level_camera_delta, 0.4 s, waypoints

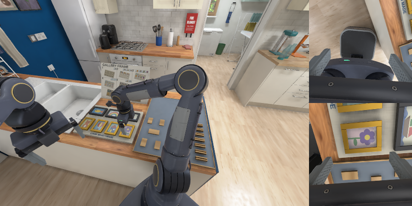R -154 538 403, -1 100 0, 20 0 98, 106. L -307 364 180, 0 100 0, 64 0 77, 110. Base. Head -50 42. Camera 645, 0 67 74, 100 0 0

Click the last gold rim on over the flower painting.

R554451475500500499500 L500500499500500500500 B500500500 E500500
